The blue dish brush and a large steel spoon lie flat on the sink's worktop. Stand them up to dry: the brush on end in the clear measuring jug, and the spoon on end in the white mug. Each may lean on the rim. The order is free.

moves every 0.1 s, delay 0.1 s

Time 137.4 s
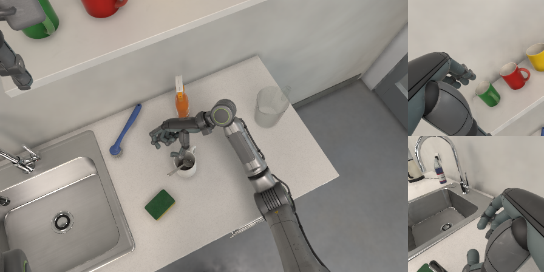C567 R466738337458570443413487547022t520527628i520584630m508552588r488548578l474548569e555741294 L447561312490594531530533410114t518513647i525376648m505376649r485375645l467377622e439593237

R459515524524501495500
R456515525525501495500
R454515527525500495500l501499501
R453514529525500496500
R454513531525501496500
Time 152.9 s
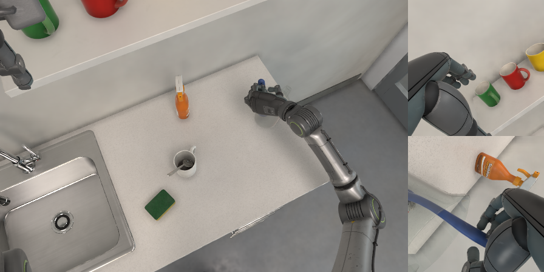C567 R554730392507535593405530496018t521531628i521581629m508552588r488548578l475547570e618730282 L447561312490594531530533410114t518513647i525376648m505376649r485375645l467377622e439593237

R502472438
R503472435
R503471434
R501469434
R500469437
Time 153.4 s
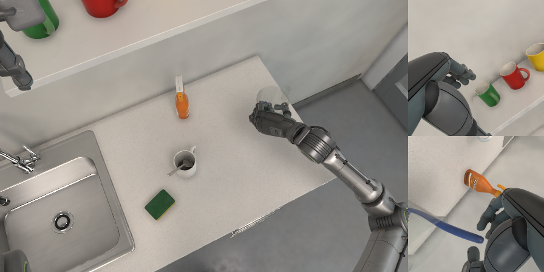C567 R555719368507535593405530496017t521531628i521581629m508552588r488548579l475547571e635720274 L447561312490594531530533410114t518513647i525376648m505376649r485375645l467377622e439593237

R498471443
R497476453
R497481463
R497487474
R498492485
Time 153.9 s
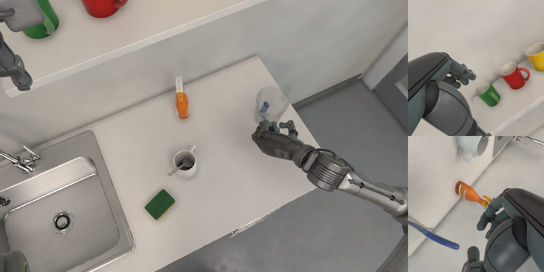C567 R554709348507535593405530496017t521531628i521581629m508552588r488548579l475547571e648701270 L447561311490594531530533410114t518513647i525376648m505376649r485375645l467377622e439593237

hold
hold
hold
R500498498
hold
hold
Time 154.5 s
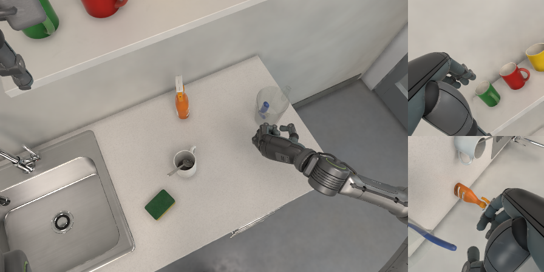C567 R554708346507535593405530496017t521531628i521581629m508552588r488548579l475547571e649698269 L447561312490594531530533410114t518513647i525376648m505376649r485375645l467377622e439593237

hold
hold
hold
hold
hold
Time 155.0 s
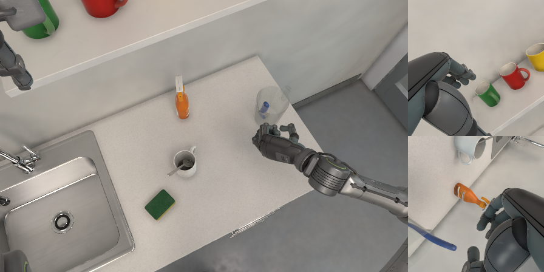C567 R554708346507535593405530496017t521531628i521581629m508552588r488548579l475547571e649697269 L447561312490594531530533410114t518513647i525376648m505376649r485375645l467377622e439593237

hold
hold
hold
hold
hold
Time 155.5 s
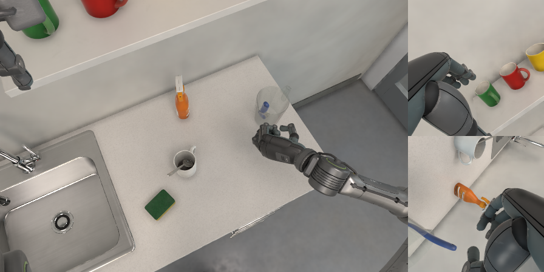C567 R554708346507535593405530496017t521531628i521581629m508552588r488548579l475547571e649697269 L447561312490594531530533410114t518513647i525376648m505376649r485375645l467377622e439593237

done
